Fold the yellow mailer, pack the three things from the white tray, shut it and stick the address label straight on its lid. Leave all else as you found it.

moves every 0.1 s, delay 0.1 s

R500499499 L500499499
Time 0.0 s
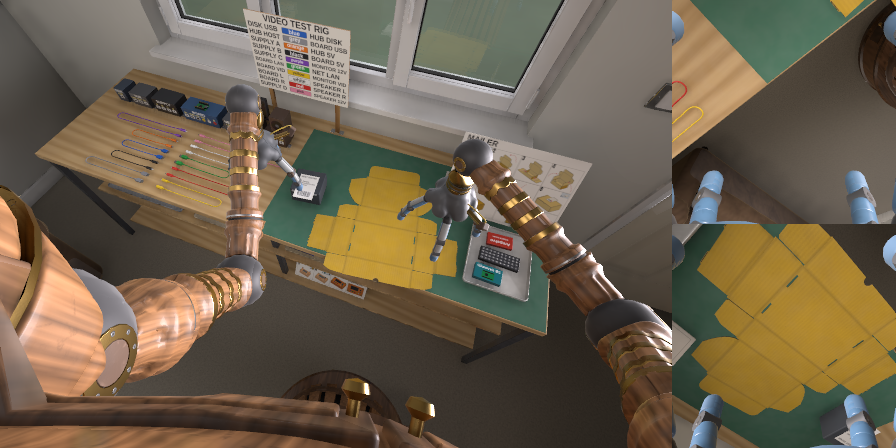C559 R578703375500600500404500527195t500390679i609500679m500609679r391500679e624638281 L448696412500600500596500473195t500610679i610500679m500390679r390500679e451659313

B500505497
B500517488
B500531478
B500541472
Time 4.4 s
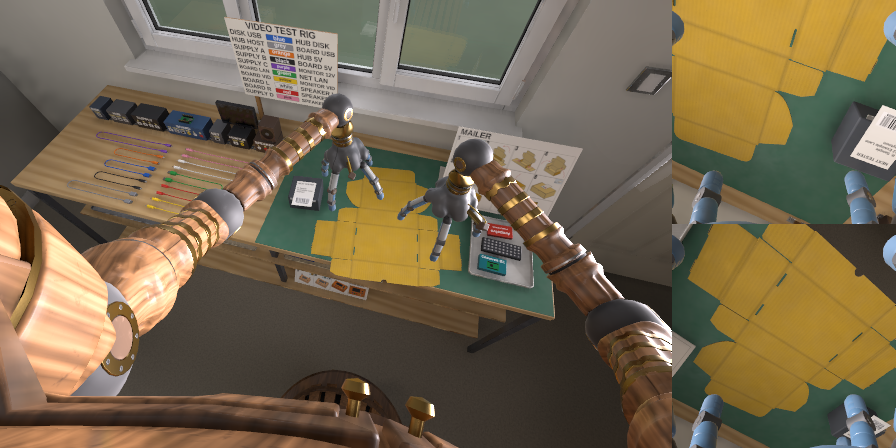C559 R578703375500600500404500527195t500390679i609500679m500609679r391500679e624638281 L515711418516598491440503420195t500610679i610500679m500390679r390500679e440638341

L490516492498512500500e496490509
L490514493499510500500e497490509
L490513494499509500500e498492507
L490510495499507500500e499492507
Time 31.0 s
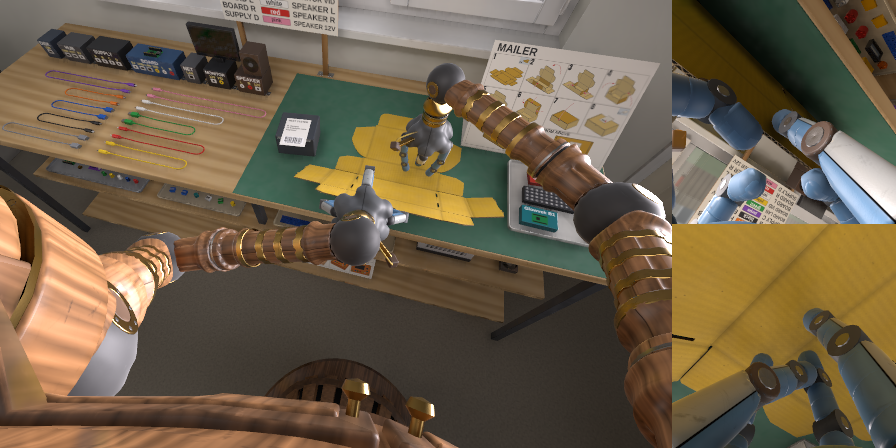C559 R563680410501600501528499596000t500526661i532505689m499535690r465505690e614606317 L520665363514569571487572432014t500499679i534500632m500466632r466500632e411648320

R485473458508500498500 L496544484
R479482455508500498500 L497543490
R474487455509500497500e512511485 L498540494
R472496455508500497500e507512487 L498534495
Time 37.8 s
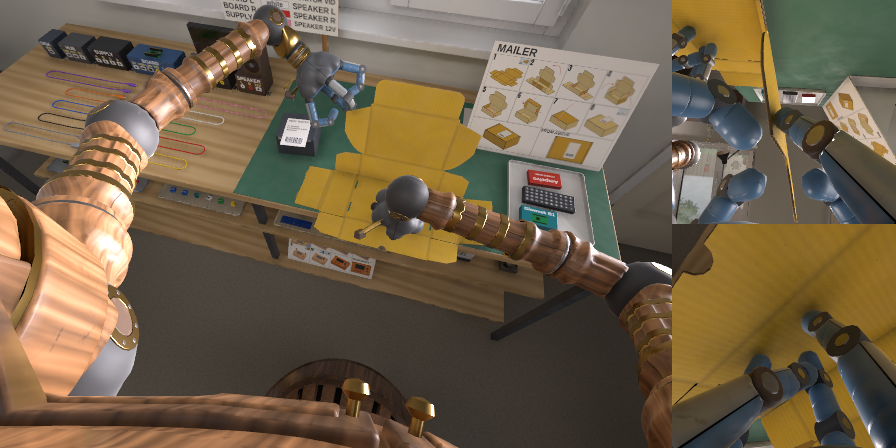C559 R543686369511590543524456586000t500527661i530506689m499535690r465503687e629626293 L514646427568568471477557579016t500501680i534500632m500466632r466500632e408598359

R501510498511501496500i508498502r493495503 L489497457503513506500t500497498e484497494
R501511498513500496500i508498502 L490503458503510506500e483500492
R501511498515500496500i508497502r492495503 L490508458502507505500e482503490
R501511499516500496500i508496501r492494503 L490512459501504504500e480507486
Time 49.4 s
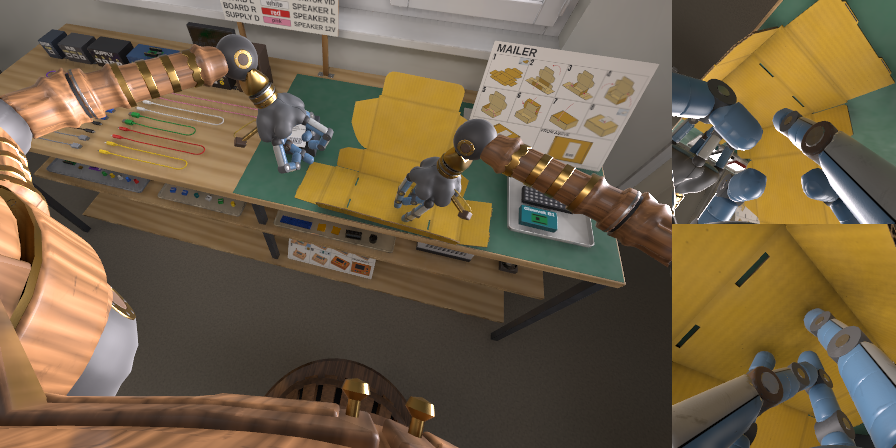C559 R556685379475597508407474527000t500527661i532507690m499535690r469505689e641606295 L485656397545588487415547524015t500500679i534500632m500466632r466500632e372582342

Lt500529510i511500519m500489519r489500519
Rr497497501 Lt500570511i546500539m500454539r454500539
Lt500604496i585500533m500415533r415500533
Ri499497500r496497501 L500499499t500605474i588500512m500412512r412500512
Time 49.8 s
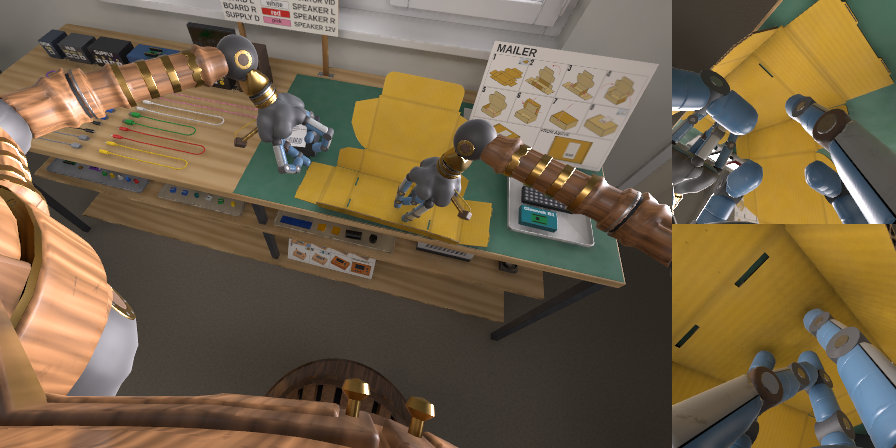C559 R556685379475597508407474527000t500527661i532506690m499535690r469504690e642606295 L485656397545588487415547524055t500529689i545500652m500454652r454500652e372581342

Rr495497501 Lt500568472i560500493
Ri499496500 Lt500536477i530500488m500470488r470500488
Lm500488494r488500494
Rr495497501 Lt500505495
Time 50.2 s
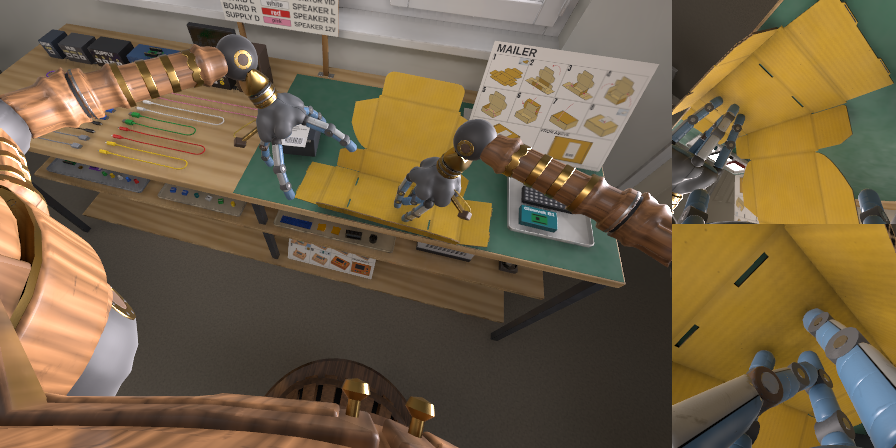C559 R556685379475597508407474527000t500527661i532506690m499535690r469504690e642606295 L485656397545588487415547524195t500632664i632500665m500368665r368500665e372581342

Rr494497501
hold
Ri500496500 L510501507498497501500
L528503520495493502500e530499526
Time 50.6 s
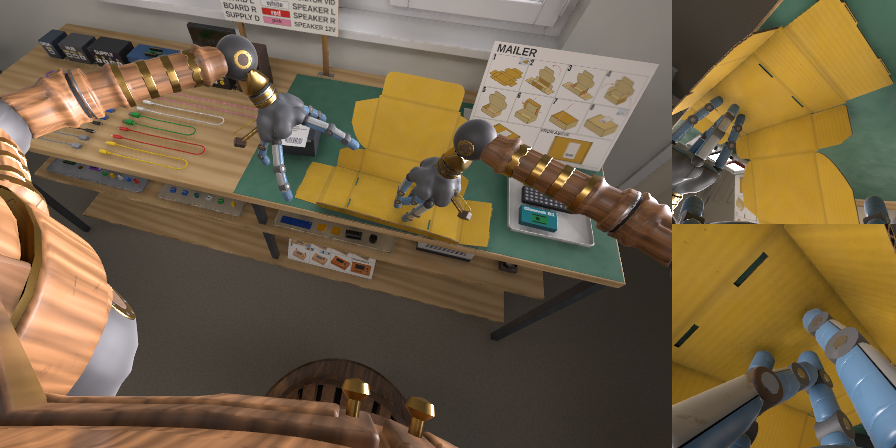C559 R556685379475597508407474527000t500527661i532506690m499535690r469504690e642606295 L485656397545588487415547524195t500637659i638500662m500361661r361500662e372581342

L540504529492490502500e544500535
Re497500504 L543504532491489502500e549501534
Rr495497501 L543504532492488503500e551502531
L542505531493488503500e553503528
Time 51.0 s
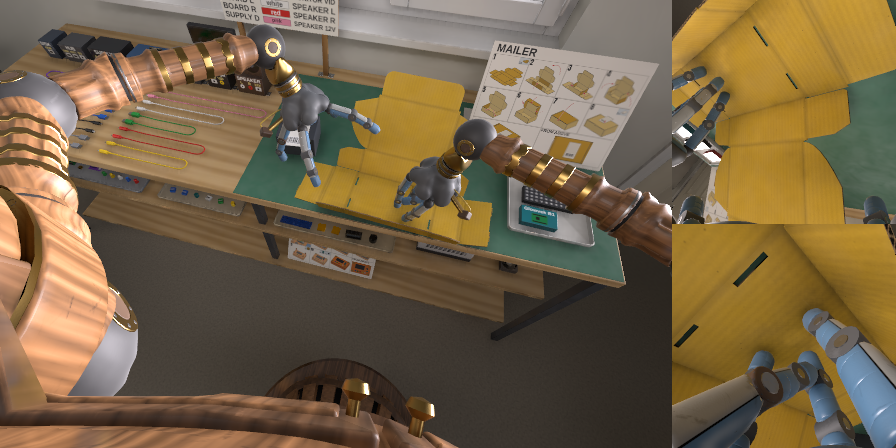C559 R555685379475597508407474527000t500527661i532506690m499535690r469504689e642606296 L500657409545588483412546507195t500637659i638500662m500361662r361500662e389581355

L536513526494490502500e548508521
L525529518496493501500e538515513
Rr494497501 L517535508499501501500
L512528500502512501500
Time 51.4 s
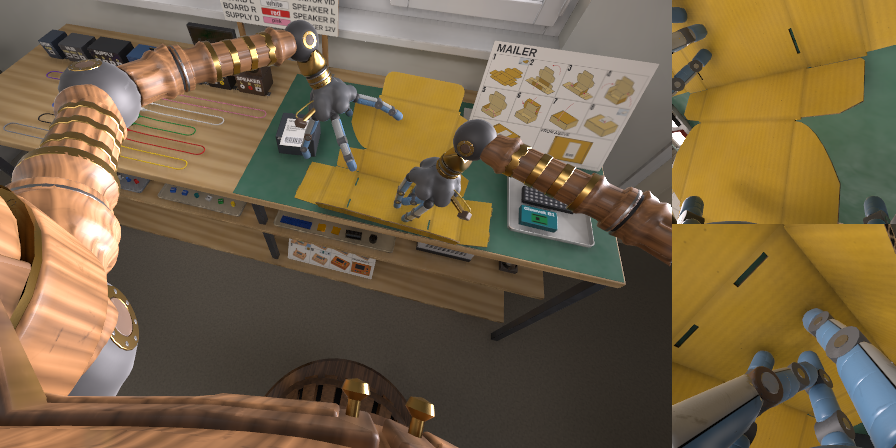C559 R555685379475596508407474527000t500527661i532506690m499535690r468504689e641605296 L515664420544587479410543489195t500637659i638500662m500361661r361500662e409585364

L508516490505517498500
Rr496497501 L503503480509514494500
Rr497497501 L497495473512507490500e462508484
Rr495497501 L495492467513503488500e450512475
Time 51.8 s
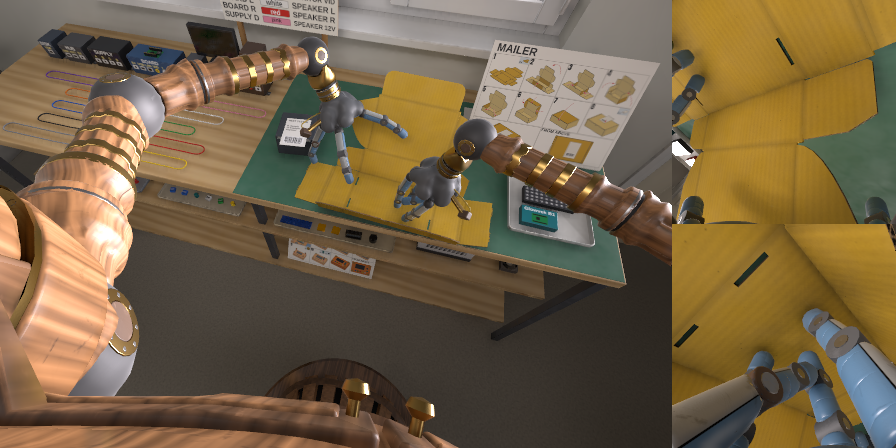C559 R555685379475596508407474527000t500527661i532506689m499535690r468504689e641605295 L518672418542587476411545507195t500637659i638500662m500361662r361501661e411590363

Ri501496500r497498501 L494491465512501486500r502499501e449517469
Rr497499501 L493491465512500485500
Rr498499501 L495495472514500490500
Rr497499501 L497503481517498499500r501499500
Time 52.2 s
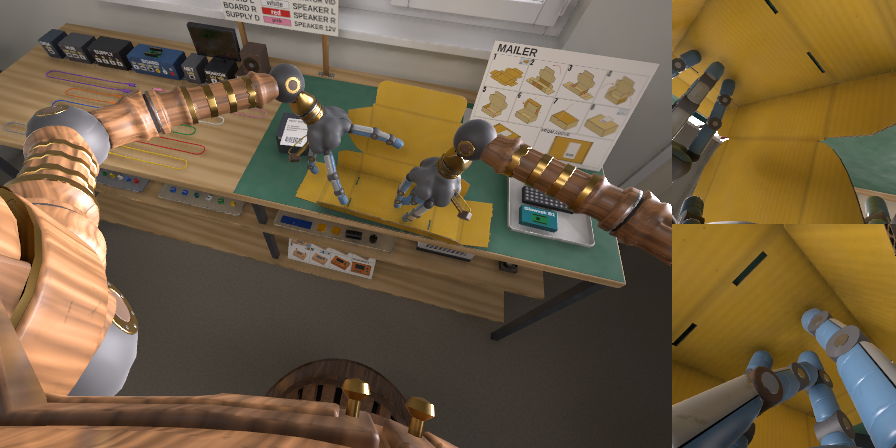C559 R556685379475597508407474527000t500527661i531505689m499535690r468503689e642605295 L516668404561579493423561521195t500637659i638500662m500361662r362501662e388597349

Ri501496500r496499501 L500505490515498502500t500494506i493500503m500507503r507499503
L502502496508500501500t500488510i487500507m500513507r512499507
L502500499t500488510i487500508m500513507r513499508
Ri499496500 L502499501501500500500t500489508i488500508m500512507r512499508
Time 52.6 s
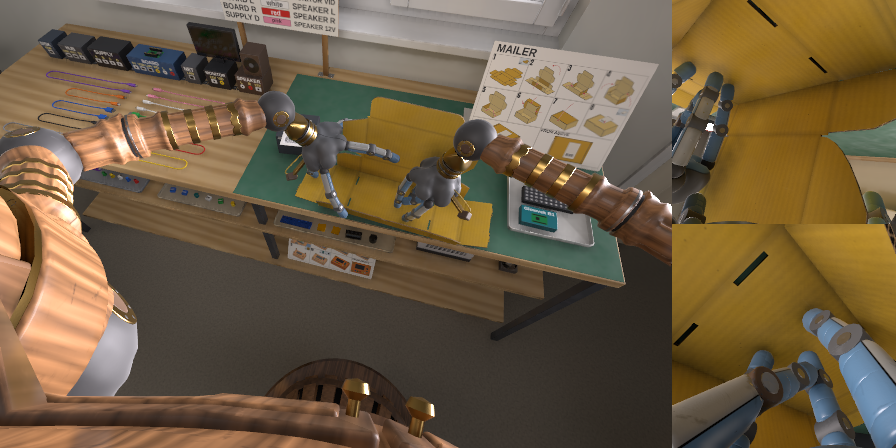C559 R556685379475597508407474527000t500527661i532505689m499535690r469503689e642605296 L515669400563577510424558530195t500632664i632500665m500368665r369501665e381599343

Ri498496500r495499501 L502498501t500490507i501500499m500511507r506499504
L502499501501501500500m500504503r505498503
L502499502t500499501m500503503r504498503
Ri500496500 L501499502501501500500t500499501m500503502
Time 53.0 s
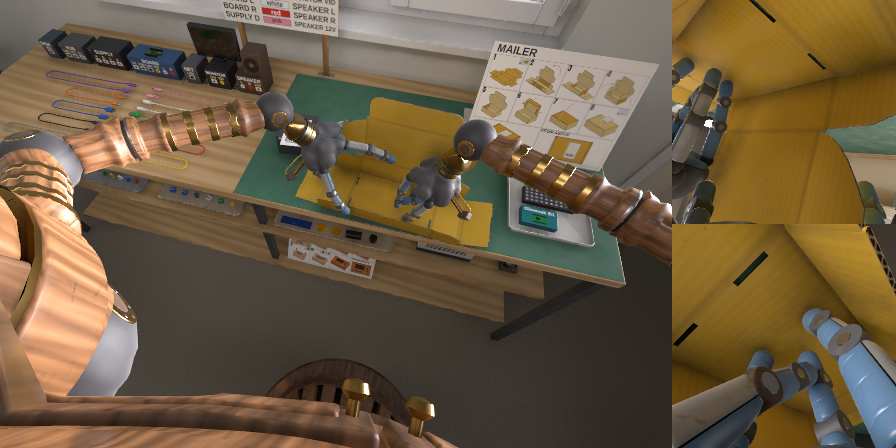C559 R556685379475597508407474527000t500527661i532505689m499535690r468503689e642605296 L515669400564576510425559529195t500619673i627500668m500380672r378502671e380600342

L501499501501500500500t500499501r504499503
Ri500496501r495499501 L501500501501500500500t500495501i489500505m500509503r509499503
L501500502t500486504i474500511m500524507r524499507
L501500502501500500500t500475506i459500514m500540509r540499509
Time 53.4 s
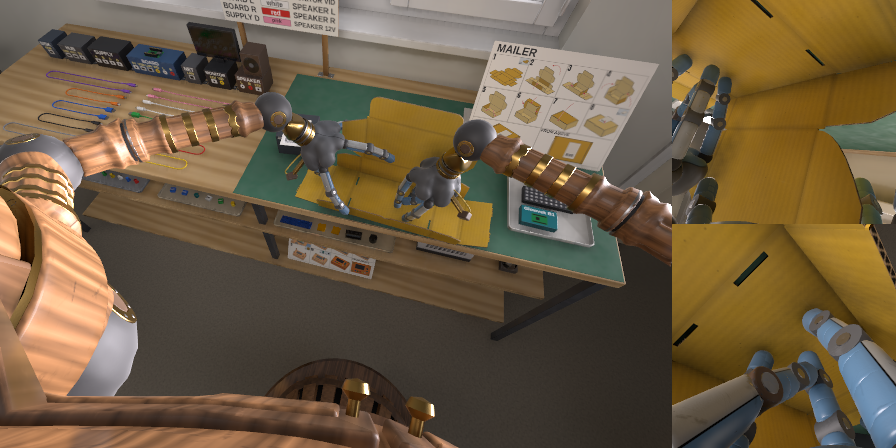C559 R556685379475597508407474527000t500527661i531505689m499535690r468503689e642605296 L515669401566575511426561530195t500617675i629500666m500384674r383501674e380601341

Ri498496499r495500502 L500500502501500499500t500478506i463501511m500536507r536499507
Ri495496498 L500500502t500512497i506501501m500481495r480499494
Ri503496500 L501500503501500499500i514501499r462499490
Ri509497502r492499502 L501500504i515501498r455500486
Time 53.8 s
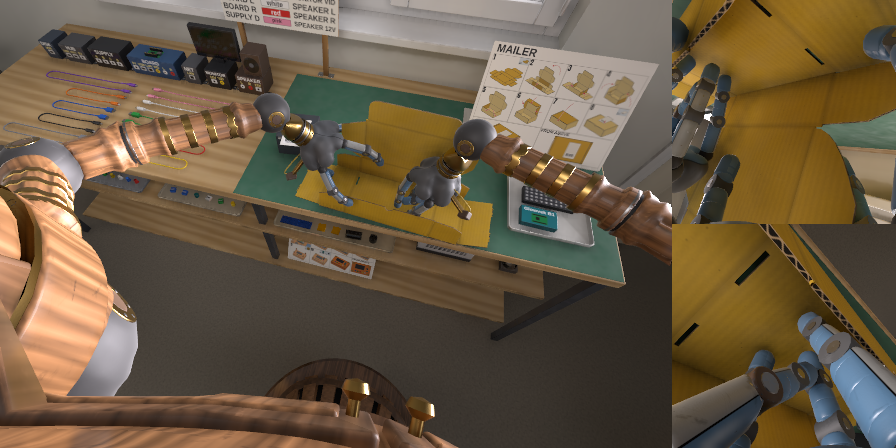C559 R556685380475597508407474527000t500527661i524504688m499535690r470504689e642605296 L515669402567574511427562530161t500597680i606499676m500416683r415500683e380602341

Ri508500502r496499501 L500501502500500499500i508501498r479500491
Ri510500502r497498501 Lr498500498
Ri511500503r499498500 Li499500500r508500503
Ri512501503r491498501 Lr510500504
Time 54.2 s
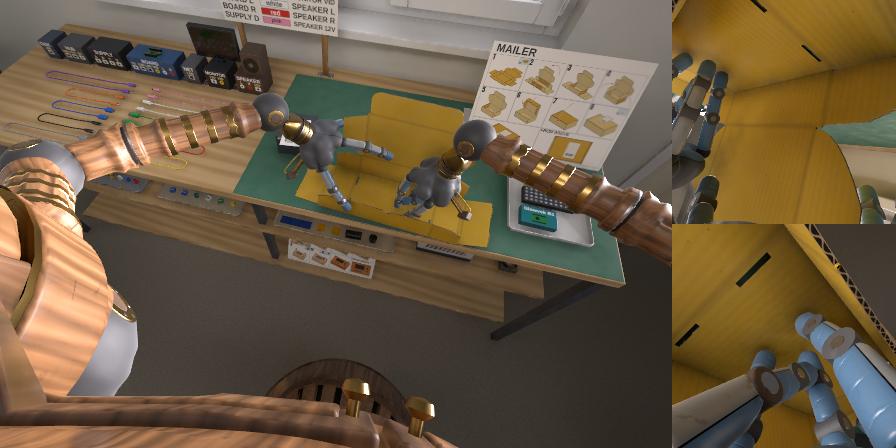C559 R556685379476597509407474527000t500527661i525503688m499535690r471504690e642605296 L515669403568573511428563530195t500617675i622500673m500384675r373500670e380603340

Ri514501503r490498501 Li497500501r506500503
Rr492497501 Li496500501r504500502
Ri515502503r490497502 Li495500502r503500502
Ri515501504r493497502 L500503499i494500502
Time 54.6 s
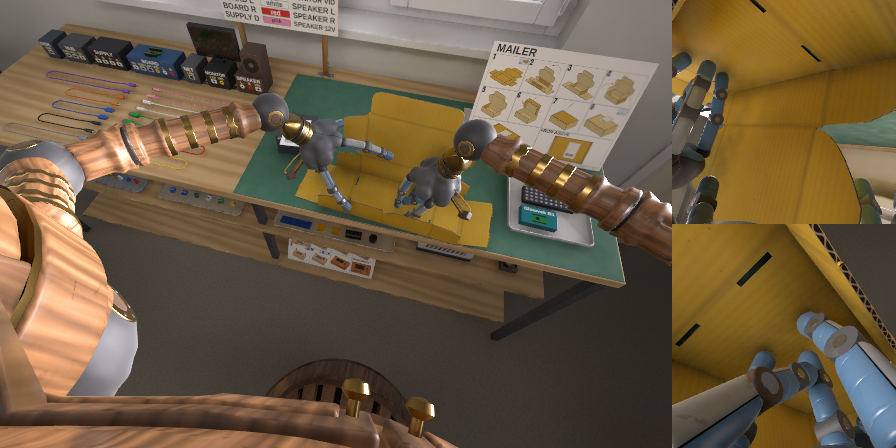C559 R556685379475597508407474527000t500527661i527504688m499535690r469504689e642605296 L515669403568572511428563530195t500617675i621500673m500384675r382500674e379603340

Ri515501504 L501507499e503502501
Ri513500503r492497502 L501509500i494501502r502500501e503503501
Ri514499502r491497502 L501510500e503505500
Ri508498501 L502509499500500499500e503508499
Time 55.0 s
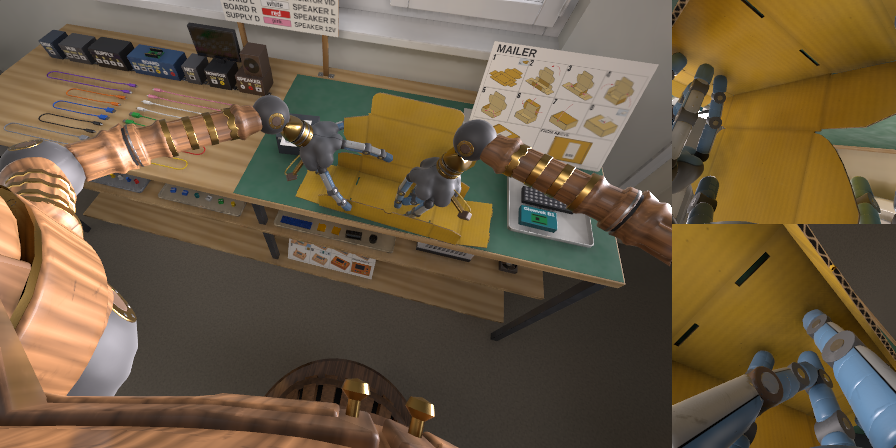C559 R556685380475597508407474527000t500527661i532507690m499535690r469504689e642606296 L514671403567573512428562530195t500615675i618499674m500384675r384500675e380603341

Ri503498500 L502508499t500504499e502509497
Ri509497501 Li496502502
Ri502497500 Lt500506498r501500500
R499504499i510497501 Lt500507497r500500501
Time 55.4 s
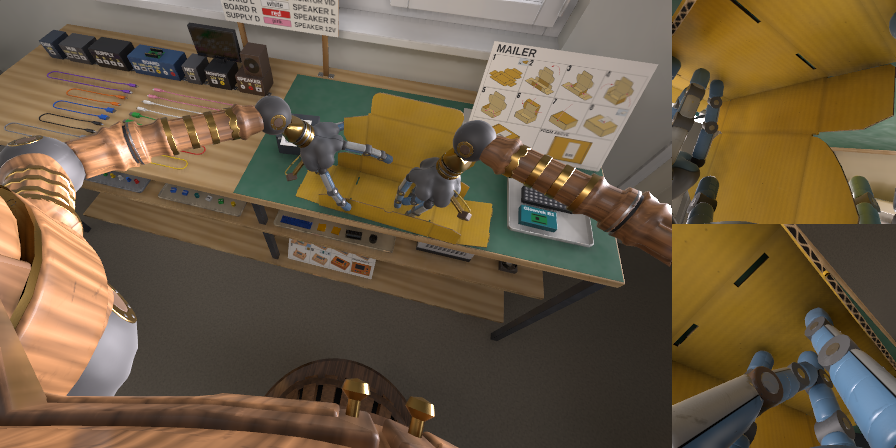C559 R556685380476597509407474527000t500527661i534507690m499535690r468503690e642606296 L514671404566574513426560531195t500613676i617500674m500384675r384500675e380602342

R502485497i502497499 Lt500508497r499500500
R506463496 Lt500509497i495501502
R512450495i502501500r502501500e514475499 Lt500510496r501500500
R517451492499500501500i499501500r506502499e517474494 Lt500511496
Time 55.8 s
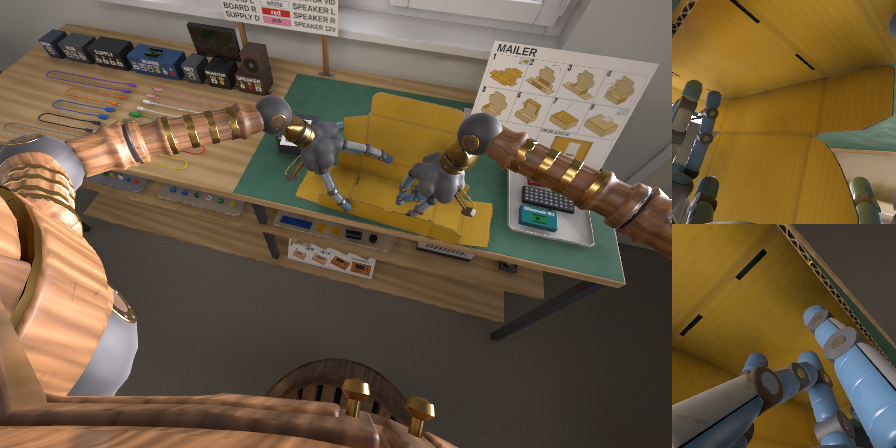C559 R557678378476597508407474527000t500527661i534504690m499535690r461501691e644602295 L514671403565575513426560530195t500612677i617500675m500384675r383500675e380601341

R530463491499501502500r507502498e520482483 Lt500511495
R543477490500502502500e523490472 Lt500512495i496501502r501499500
R550487489500502502500i498500499e524496466 Lt500512495
R553492489500502502500e522497465 Lt500513495
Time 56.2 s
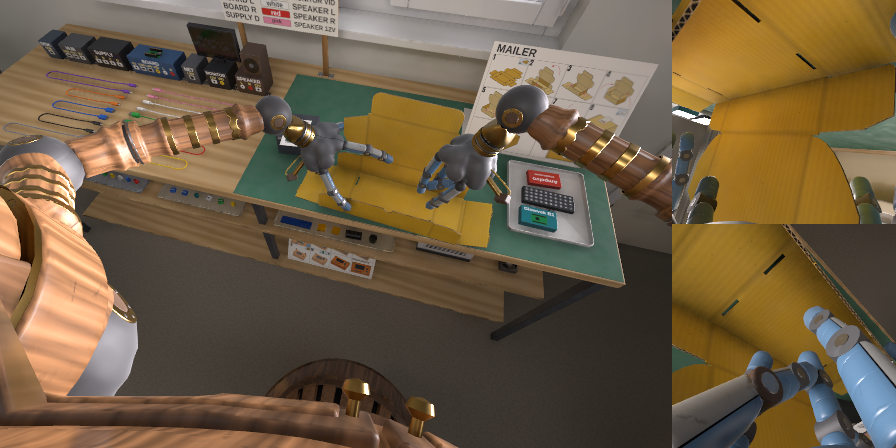C559 R569662375474596509408473528000t500527661i533505690m499535690r468503689e653594287 L514671403565575513426560530195t500613676i616501675m500384675r383501675e380602341

R553494489500502502500e520497464 Lt500513494i496500502r501499501
R548495490500502502500 Lt500513494
R529497494 Lt500513493i496499502
R509500498500501500500 Lt500514494r502498501
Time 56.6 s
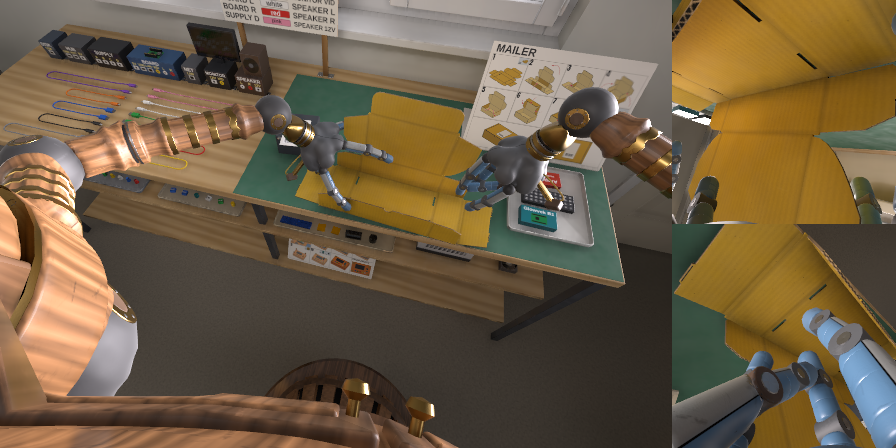C559 R591659370471595510410469531000t500527661i532505689m499535690r468503689e662593271 L514671403566574513426560530195t500614676i617501675m500384675r383501675e380602342

Lt500514493
Li496499502
Lt500515493r502499501
Lt500515493i496499502
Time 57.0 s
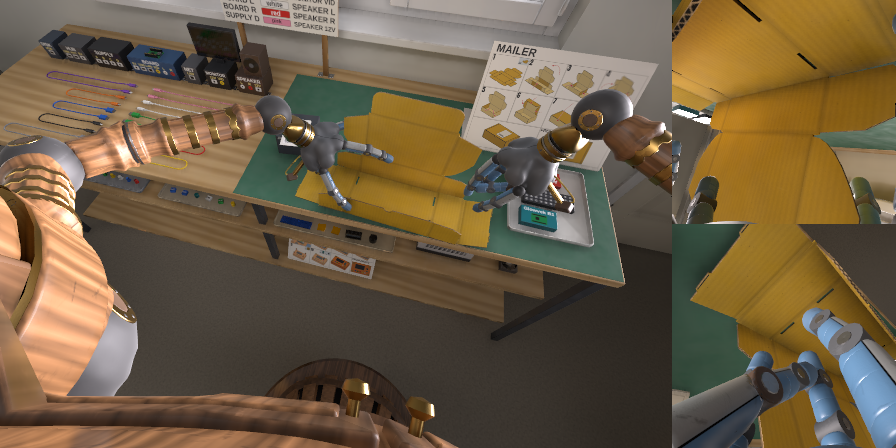C559 R594659370471595511410469532000t500527661i532505689m499535690r468503689e662594269 L514671403566574513426560530195t500615676i617501675m500384675r383500675e380602341

Rt500495504i504500501m500502500r496500501 Lr502499501
Rt500465522i524499503m500521502r476499503 Lt500516493
Rt500426529i549497499m501549498r451498499 Lt500516492i496498501
Rt500394519i561496493m501563492r440497493 Lr503499501
Rt500396497i553496489m501556488r447498489
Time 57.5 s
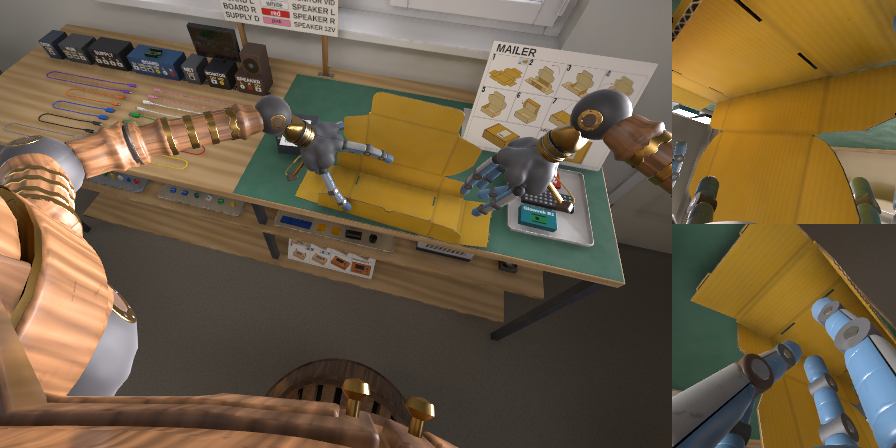C559 R594659370471595511410469532039t500494682i552504692m499553691r448502692e662594270 L514671403566574513426560530195t500615676i616501675m500384675r383500675e380602342

Ri538498489m500536489r462499489 L500508500t500516492
Lt500517492
Lr501499501
Li497498502
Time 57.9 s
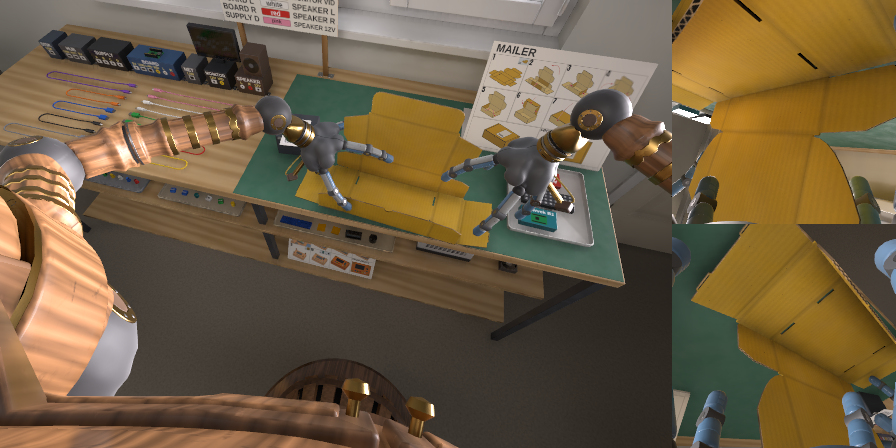C559 R594659370471595511410469532195t500392680i606500681m500608680r394500681e662594270 L514671403566574513426560530195t500615675i616500675m500384675r384500675e380602342

R497509501498500496500 Lt500517491
R493525502496500489500 Lr501499501
R488534503495500485500t500510500i495500500m500495500r505500500e485494535 Lt500517491
R485533504495500485500t500513500i489500500m500489500r511500500e482495538
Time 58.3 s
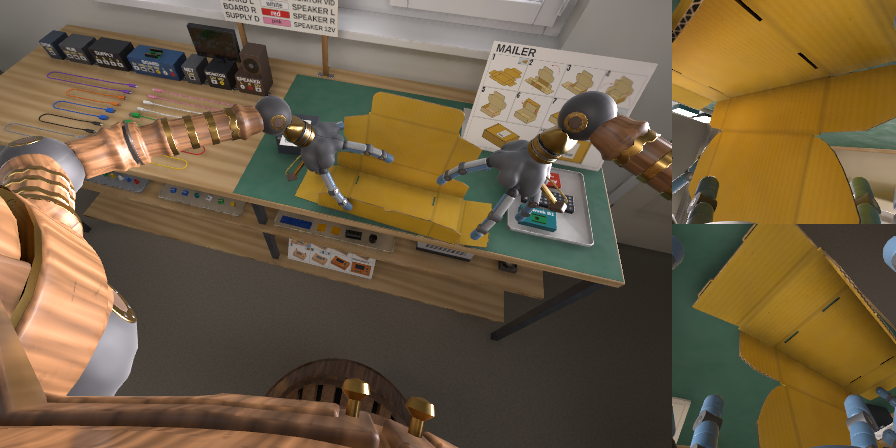C559 R593664370478597508408477533195t500390679i609500679m500610679r391500679e660593275 L514671404566574513426560530195t500616675i617499675m500384675r383500675e379602342

R484528505496500487500t500512500m500488500e480498536
R484523505497500489500t500508500i490500499m500489500r510500499 Lt500518491i496500501r503500501
R488515504498500493500t500505500i490500499m500489500r510500499
R493506501t500504500i490500500m500489500r510500500
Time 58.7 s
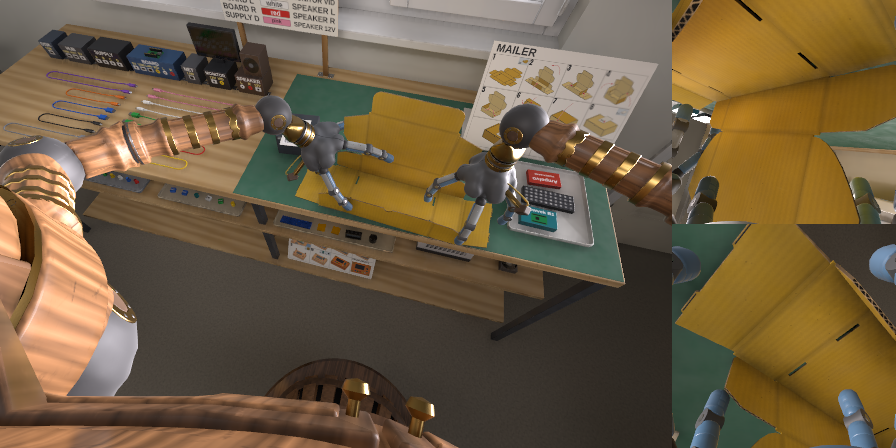C559 R587677372497600501406497534173t500404679i597500679m500597679r403500679e652592290 L515671403566574513426561530195t500616675i617499675m500384675r383500675e380602341

R497500500500500501500t500504500i489500500m500489500r511500500 Lr502499501
R499498500t500506500i488500500m500489500r512500500
R499499500501499501500t500507500i489500500m500489500r498500500 Lt500518490
R499499500t500508500i488500500m500489500r495500500
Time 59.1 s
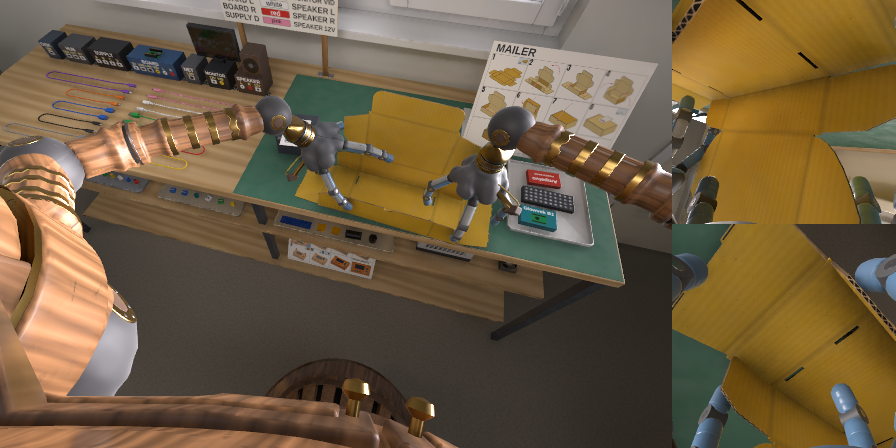C559 R586679372498600500406498534156t500409679i586500679m500585679r413500679e651593291 L515671403566574513426560530195t500616675i617500675m500384675r384500675e380602341

Rt500508500i496500500m500489500
Rt500508500i502500500m500488500
R499499501500500501500t500509500m500488500 Lt500512495i498500501m500501501
R499498501501500502500t500508500m500488500 Lt500501500i495500502m500506502r506499502
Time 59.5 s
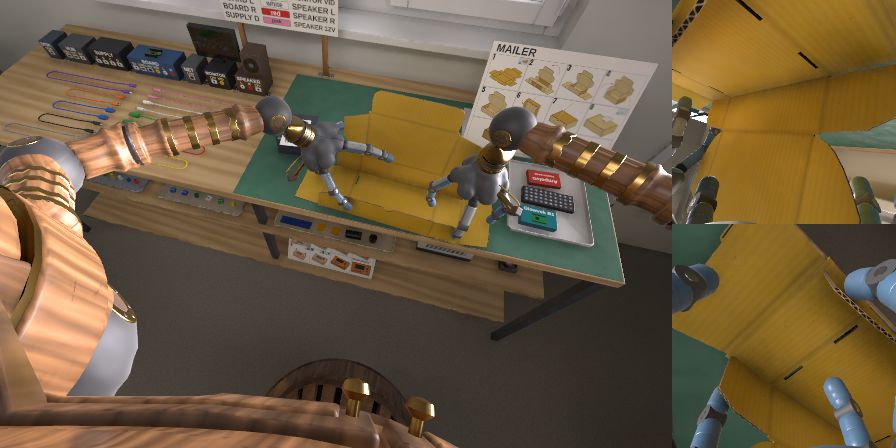C559 R585679372497600501406497533131t500420679i577500679m500571679r410499679e651593291 L515671403566574513426561530195t500616674i616500675m500384675r384500675e380602341

R499498500501500502500t500507500m500488500 Lt500495502i490500504m500511504r511500504
R499499500501500503500t500507500m500488500
R498499500502500505500t500510500m500494500 Lt500494503i488501505m500509504r510500504
R499498500502500505500t500511500m500494500 Lt500498502i493501503m500503502r504500502
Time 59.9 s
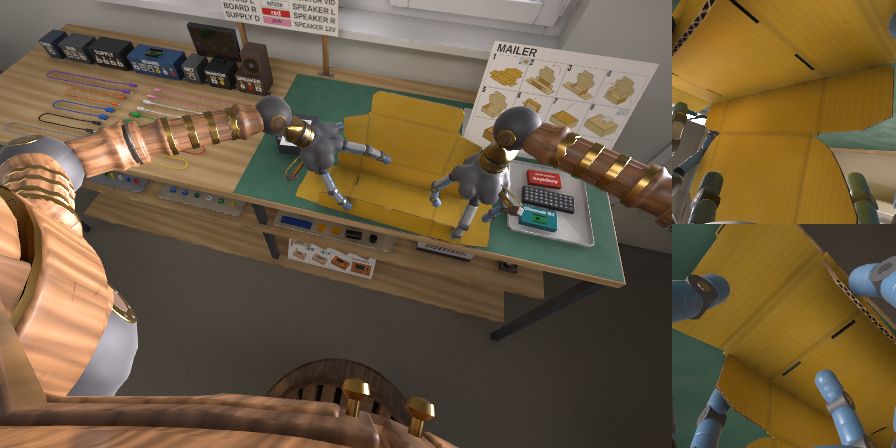C559 R585678373493600502406493534107t500430679i581500679m500557679r410499679e652594289 L514671404565575513425560530195t500611676i613499676m500392678r391500678e380602341

R499498499502499505500t500512500m500496500 Lt500500501i496502502m500499500r500500501
R499499499502499505500t500512500 Lt500501500i499502501m500497499r497500500
R498499500502500506500t500502499i496500500m500496499r504501500 Lt500502499i500502500m500496498r496500499
R498500500503500507500t500510497i478500499m500482495r522501501 Lt500503499m500496499
